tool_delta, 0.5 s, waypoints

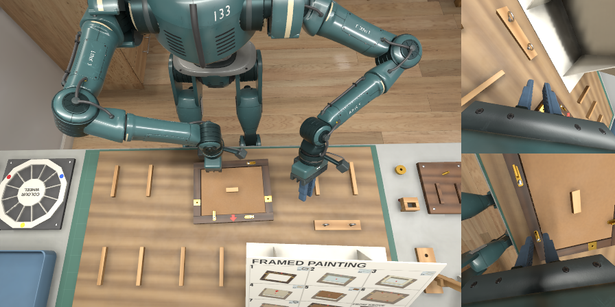R -90 855 288, -1 100 0, 0 0 -100, 20. L 179 818 172, -1 79 -61, -73 -43 -54, 20. Base. Camera 923, -5 94 35, 100 5 0

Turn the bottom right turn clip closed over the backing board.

R500495504500500496500 L500499501500500499499 B500500500
